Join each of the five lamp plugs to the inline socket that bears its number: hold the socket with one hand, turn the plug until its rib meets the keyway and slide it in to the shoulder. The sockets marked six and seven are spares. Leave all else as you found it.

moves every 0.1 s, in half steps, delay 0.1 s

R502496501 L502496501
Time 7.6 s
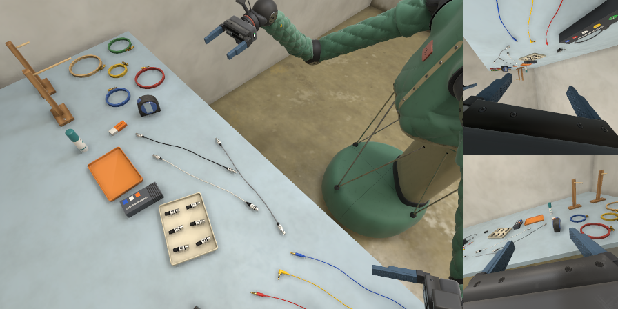C557 R485645443424517437437505577110e598721536 L560648262411536528460468414110e671733273

R502498501
L503498503
Re507496498 L503498503e504496509
Re511490499 Le506492514
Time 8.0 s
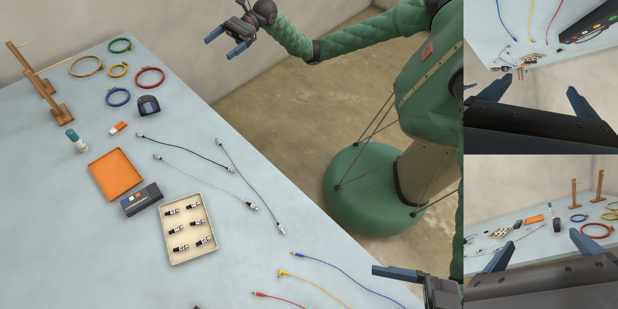C557 R485645443424517437437505577110e598721536 L560648262411536528460468414110e671733273

Re513488499 Le509488519
Re515490498 Le511490520
Re517486498 Le510486524
Re519482499 Le511484526
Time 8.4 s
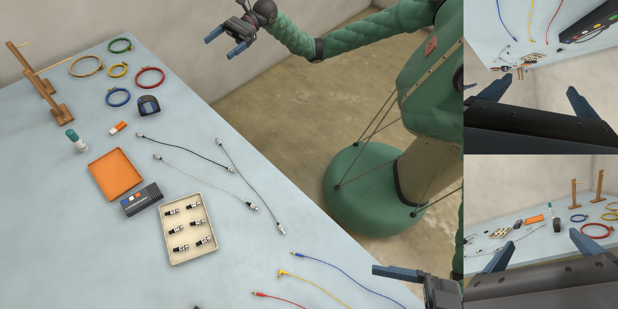C557 R485645443424517437436505577110e601719536 L560648262411536528460468414110e673732276

Re521480500 L502498501e513482528
Re523480498 Le516480531
Re523478498 Le516478531
Re523476498 Le516476531
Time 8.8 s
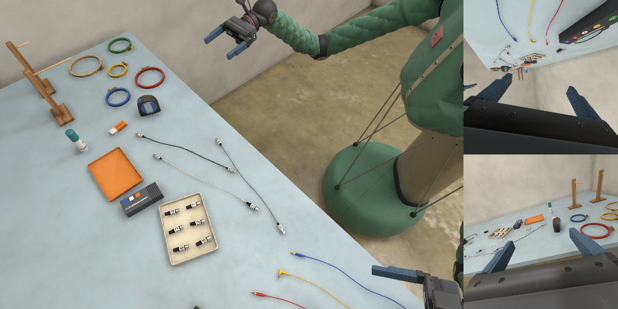C557 R485645443424517437436505577110e605715536 L560648262411536528460468414110e676728282

Re523474498 Le514476533
Re523474500 Le514476533
Re523472500 Le512474530
Re521472500 Le514472531
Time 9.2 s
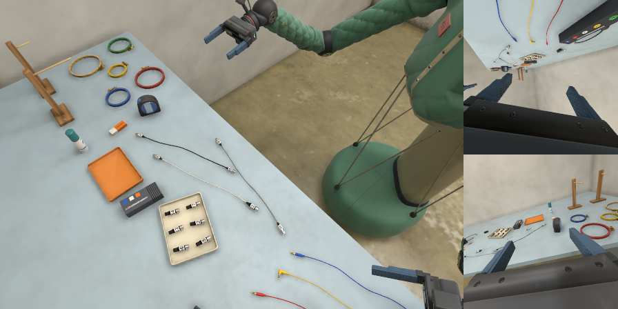C557 R485645443424517437436505577110e610709536 L560648262411536528460468414110e679723289

Re521472500 Le512472530
Re519474499 Le511474528
Re517476498 Le508476523
Re513478497 L501496502e507480521
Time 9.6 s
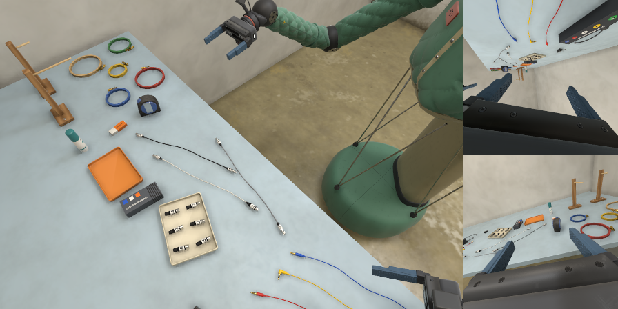C557 R485645443424517437436505577110e615704537 L560648262411536528460468414110e683717295

Re511482499 Le504482516
Re507484498 L504494501e503486511
Le502488509
R504494501
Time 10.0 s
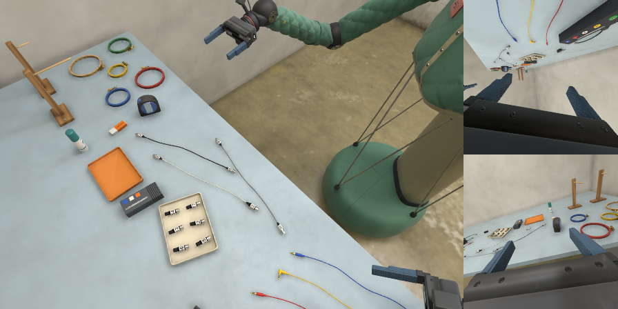C557 R485645443424517437437505577110e617700537 L561648262411536528460468414110e684714299

hold
hold
hold
R502498494499504496460 L492496506497508495460
R502500486499508489460 L483498510496516491460
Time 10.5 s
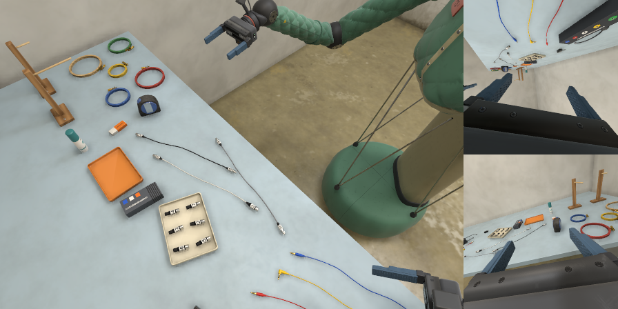C557 R485645443424517437437505577110e618699537 L560648262411536528460468414110e685713300

R504502476499514481460 L474500511495526486460
R504504472500516479460 L469502514494532484460
R504504470498518477462 L466500518491534481460
R504506470498520477500 L464500519491534481464
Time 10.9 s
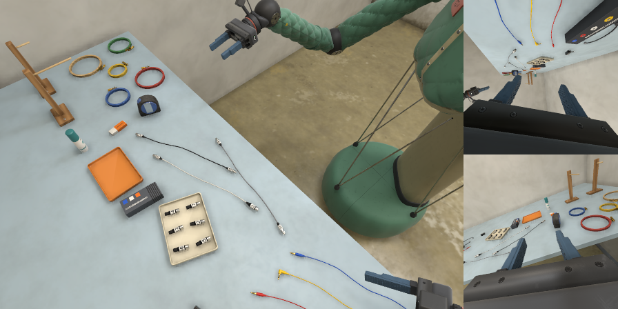C557 R485646439422525443444512582051e616702527 L555649264420545540445470423069e682707288

R506504471498520477500 L464500519490532483500
R507506469498520477500 L464500519490534483500
R505506468498520479500 L464502519488534482500
R505508468497520481500 L462502518488532482500
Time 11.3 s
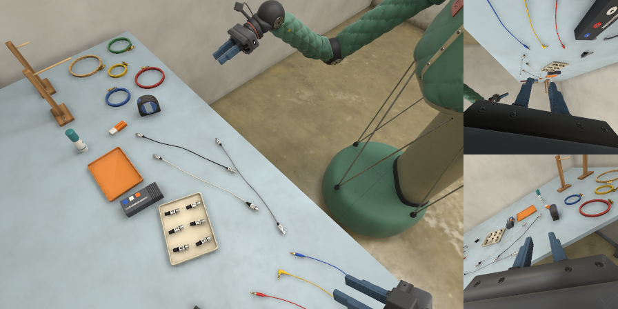C557 R486648432420537453458522588032e612705514 L547650268438557554424473441033e675695272

R505508468496520478500 L461500520488532482500
R505506466496520478500e467478470 L459500520488532484500
R504506464495520480500e440446535 L459502520488534484500e446416433
R505508466497522481500e425422575 L457504519486534484500e455392421
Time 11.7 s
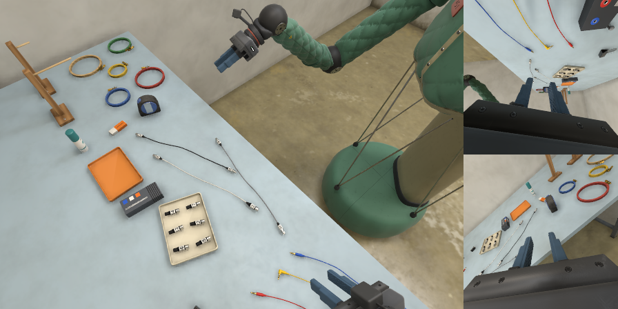C557 R486650425420548463475529592032e608704502 L539651271459568560410480462033e665682259

R505510468497522481500e422418564 L457504521485534486500e450388424
R505508466497522481500e430424535 L457502521485532486500
R506510464495522482500e437434512 L454504523485534486500
R506508462495522482500e444444493 L450504522485534487500e412418467
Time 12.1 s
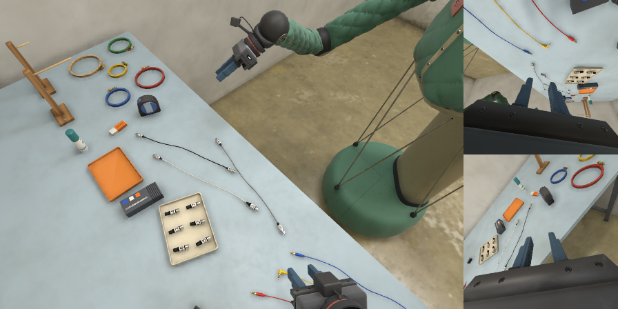C557 R486653418422558475494534594032e594689515 L529653275482578560402488487033e654661245

R506510462497522482500e450452478 L450504524486534490500e409420475
R506508464498522483500e453458466 L452504524486532490500
R505508468497520487500e462466465 L459504520488528492500
R506508472497518489500e470474465 L464502517489524495500
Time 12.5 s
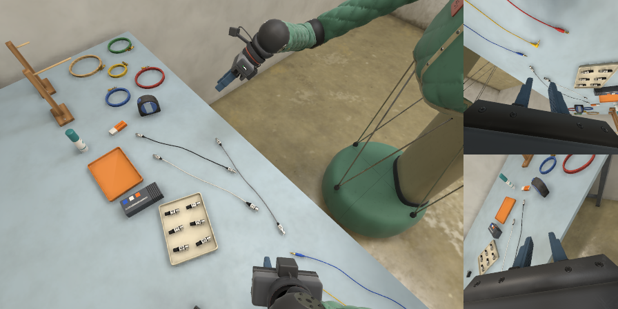C557 R487655410427566485514536592032e584679513 L518655280504584554401497512033e637643239

R505506474499516489500e475478464 L466502518491522495500
R506504479500514492500e479482465 L470500517493520496500e440414492
R505502483500510494500e484486469 L476502510494516498500e451434499
R504502487500510494500e487488473 L483500508494512498500e454474508
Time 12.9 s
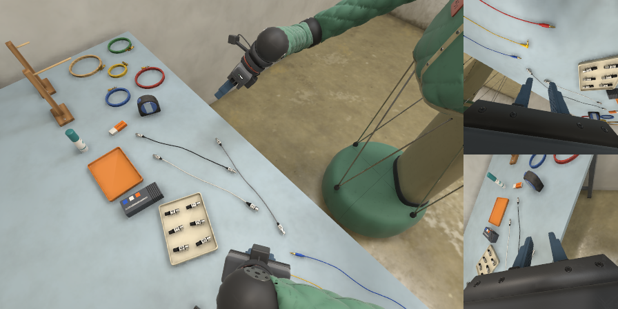C557 R487658404430571493527535590032e579675507 L511656284516587546404502528033e626625236

R504504487500510494500e487488473 L483500508494512498500e452520518
R504504485499510496500e487490472 L482500512494512498500
R503504480500510494500e483486470 L475504514494516498500
R503506476500514492500e478476467 L466506518492520498500
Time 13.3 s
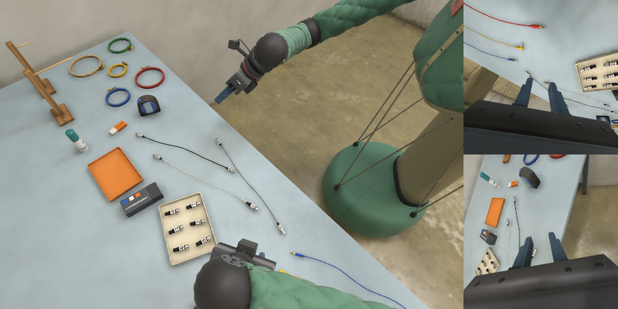C557 R487659401433574498535534587032e577673503 L506657285521589541407505537033e618622238

R503508474500516492500e475470464 L459506520493524496500
R505508474500518492500e475468464 L457504521492524498500
R505508474502518492500e475468462 L458506524492524498500e418526548
R506506472502516492500e476468460 L458506524494524498500e425494537
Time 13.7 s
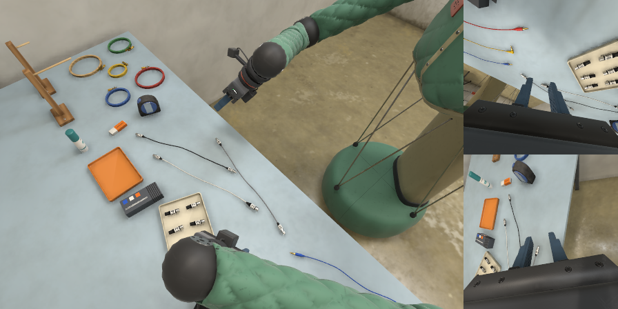C557 R487661396438578505546532583032e572668498 L498659288529590533414509551033e604634247

R506508471502516492500e477466456 L454506523494526498500e424474533
R506510472503518490500e477466456 L450510524496526499500e423474537
R504512470503518490500e478466452 L448510523496526499500e424476541
R505510468503518490500e479462449 L443512528498528499500e418476548
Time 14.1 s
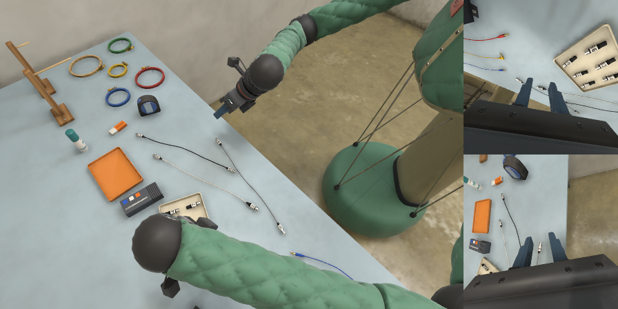C557 R488664390443581514558527577032e568661491 L488662293536590524425513565033e591629252

R505512466505520491500e479458442 L436512530500530500500e414476557
R504514462507522489500e478454436 L426516534502534501500e404478569
R505518458510522488500e479450426 L417520539507536498500e393478587
R505518458510522486500e483448420 L412522542511536497500e387478600
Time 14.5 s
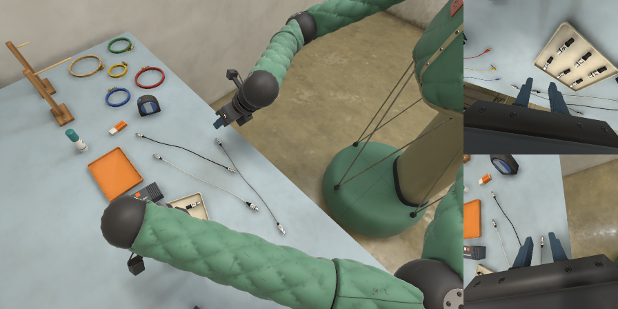C557 R488667382452584524570520569032e563653482 L474665299541590515441514579033e575623262

R506518456510524486500e486446415 L407522543516534494500e383474617
R507518458510522488500e490450414 L412522540516530494500e384476628
R508512465509518490500e492452425 L426518536516524494500e395472633
R507508473508514492500e495454434 L444514528514518494500e408474630
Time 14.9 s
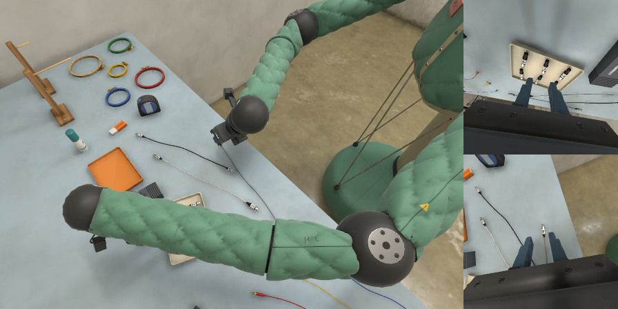C557 R488672373465586538582508557032e560642467 L455671307549586513462507592033e555617282

R505506481506510493500e498464448 L464508519510512494500e424480618
R503502488504506495500e499474458 L477504514507508496500e442490604
R504500493e500480469 L489500509e453498580
R503498497e498484477 L496498505502502501500
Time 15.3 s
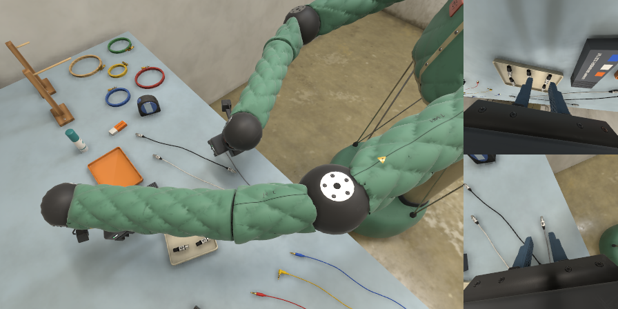C557 R489675369473585545586501551032e558635459 L446674311555582515472501596033e543611299

R502498499500500500500e501488482
hold
hold
L505498504
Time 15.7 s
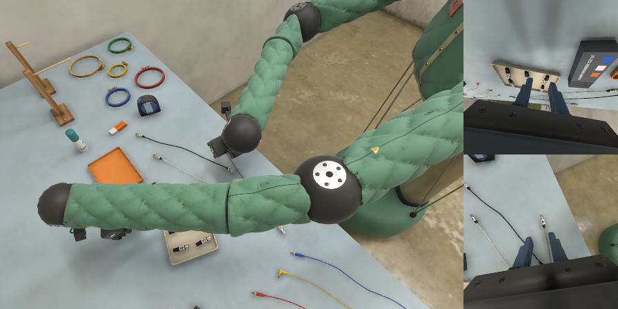C557 R489675368473585545586500550032e558632458 L444674312555582516473500596033e541610302

hold
hold
R505494504
R506492502
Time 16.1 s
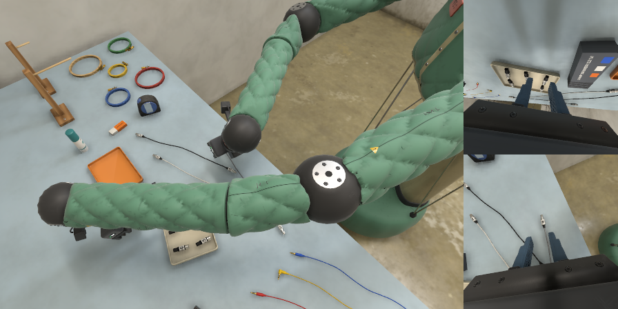C557 R489675368474585545586500550032e558632458 L444674312555582516473500596033e541610302

hold
hold
R503496503
hold
L507490506
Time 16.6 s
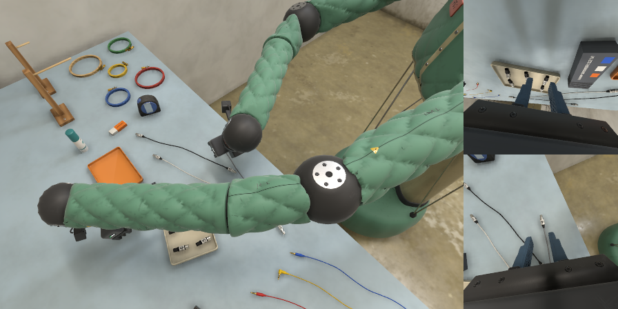C557 R489674368474585545586500550032e558632459 L444674312555582516473500596033e541610302

L508480510
L510474515e483494531
L511474522
L510482524
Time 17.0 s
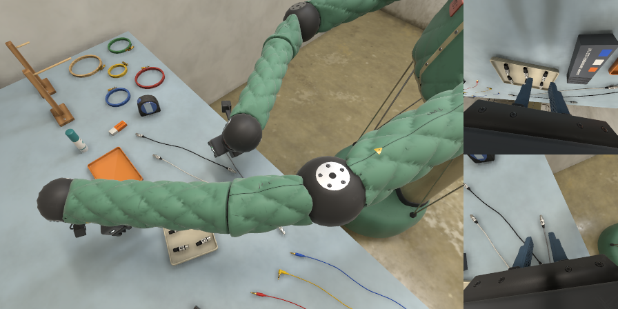C557 R489674368474585545586500550032e557632459 L445671314555582515473500596033e542608300

L509496519
L507504512
L505504505
hold
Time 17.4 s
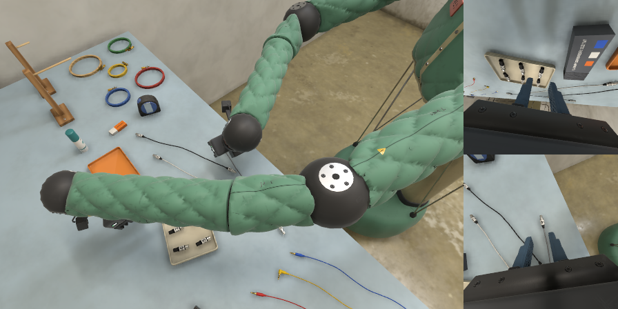C557 R489674368474585545586500550032e558632459 L446671317555582515473500596033e542607299

hold
hold
R495502517500500500486e496488499 L519504507500500500487
R488510534e490478514 L532516511
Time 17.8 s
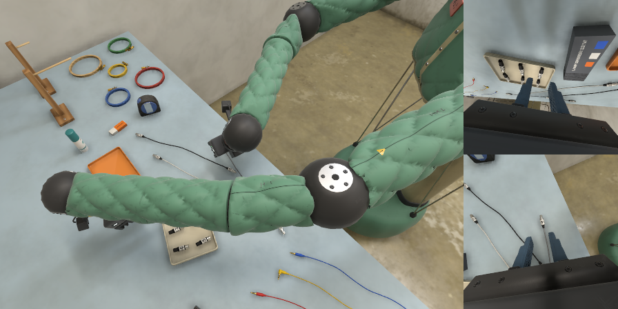C557 R489674368474585545586500550032e558632459 L446671317555582516473500596033e543608299

R482514549500498500500e488474530 L542526512
R485516548e488470530 L541526516
R487522540500498500500e491472518 L532528511
R494524523500498500500e495476503 L521526508
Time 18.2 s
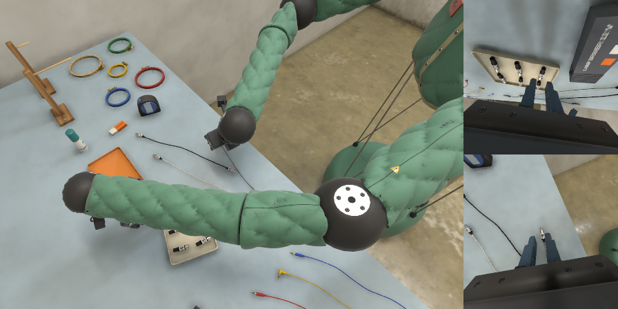C557 R486678377473585545586500551018e555626467 L453677319555582515473500596020e548610291

R499522512e499492489 L510522503
R501516504e502504484 L506514502
R504510501 L503508503
R504504501 L503502503
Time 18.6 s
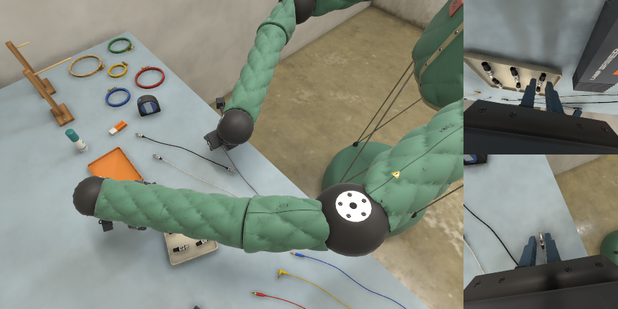C557 R485683379473585545585500552018e554623470 L455682320555582516473500596020e549612289

hold
hold
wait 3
L505494504
hold
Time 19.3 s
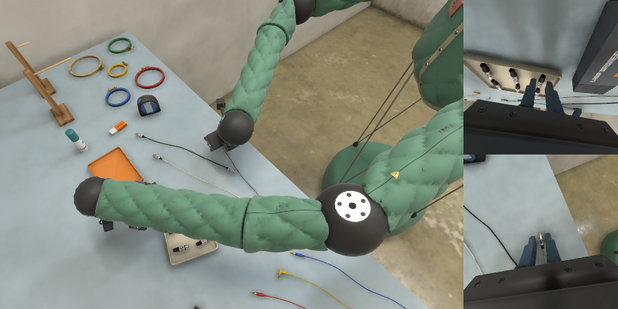C557 R485684379473585545585500552018e554623470 L455682320555582516473500596020e549613289

L506492502
L504494501
hold
hold
R502498501
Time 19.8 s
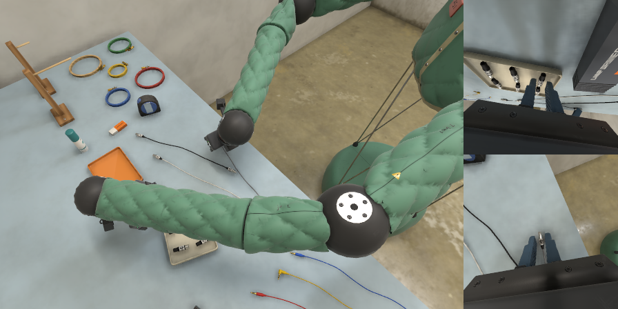C557 R485684379473585545585500552018e554623470 L455682320555582516473500596020e549613289

R502500501 L504500501
R502502501
R503502503 L503500503
R503500503 L503500503
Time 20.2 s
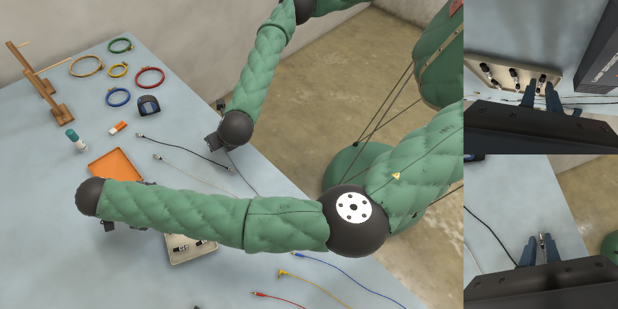C557 R485685379473585545585500552018e554624469 L455682320555582516473500596020e549613289

R501500502 L503502503
R502502501 L502500501
R503496503 L504494501
R502496501 L504494501
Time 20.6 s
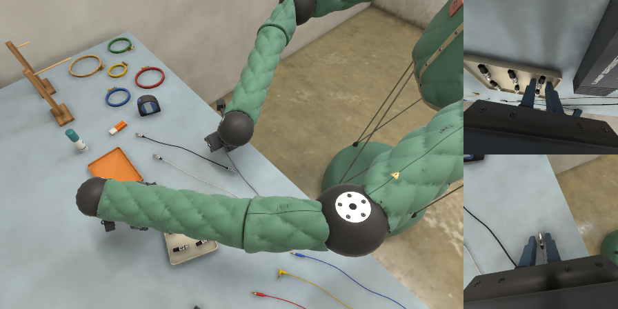C557 R485685379473585545585500552018e554624469 L455683320555582516473500596020e549613289

R502496501
hold
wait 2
R501496502500500500482 L501494502500500500481
hold
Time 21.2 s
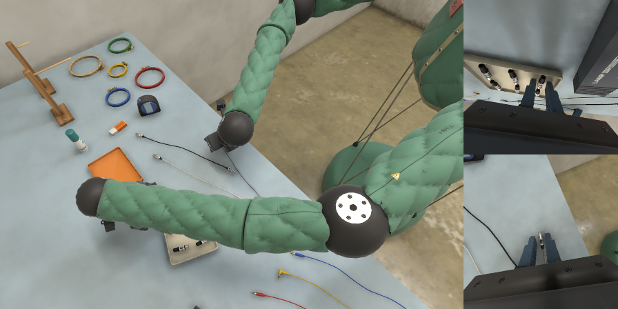C557 R485685379473585545585500552018e554624469 L455683320555582516473500596020e549613289

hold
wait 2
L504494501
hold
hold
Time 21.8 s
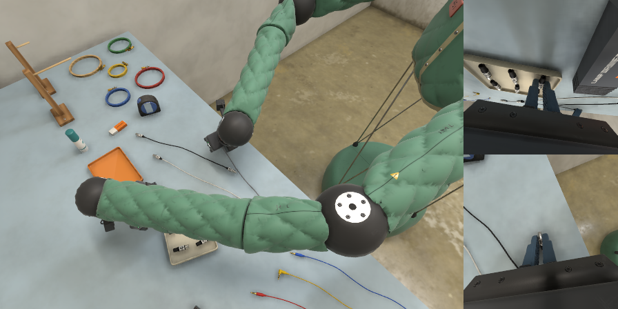C557 R485685379473585545585500552009e554624469 L455683320555582516473500596010e549613289

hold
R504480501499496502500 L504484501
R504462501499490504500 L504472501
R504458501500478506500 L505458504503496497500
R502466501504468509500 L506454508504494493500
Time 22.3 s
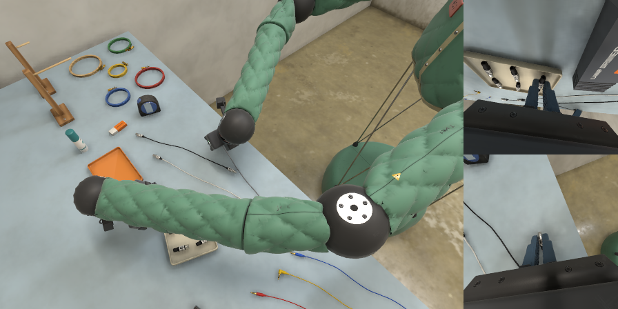C557 R485682379470585544584501555009e553622471 L455680320555582516473500596010e549612288

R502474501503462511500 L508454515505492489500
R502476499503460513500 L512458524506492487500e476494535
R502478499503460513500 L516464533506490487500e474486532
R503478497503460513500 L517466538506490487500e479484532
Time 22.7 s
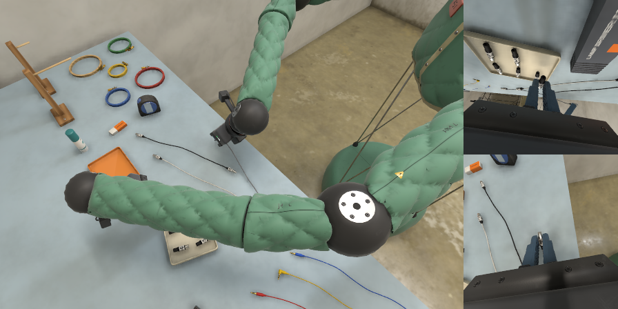C557 R485676379454581536567505574009e552616479 L457672322560577521468499595010e549610289

R504478495501462511500 L519474543508492488500e479490532
R504480495501462511500 L521480545507492489500e480500528
R504482495503460513500 L522484550505492489500
R503482497503460513500 L520484547505492489500
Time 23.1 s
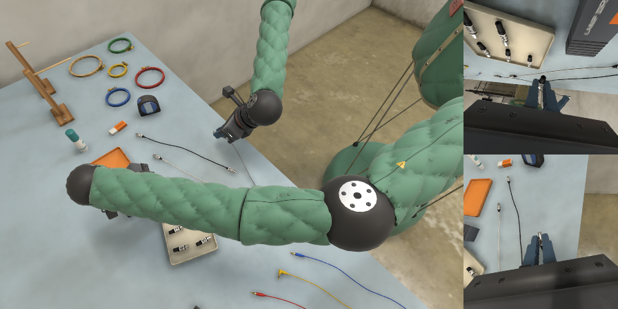C557 R485672378439576522544509590009e551611487 L460668331565571528462498592010e548605289

R504482493501460513500 L522488550505492489500
R504484495501462511500 L522490548505492491500
R504484493503462513500 L524492548505494491500
R502484494503460513500 L522492548505494491500
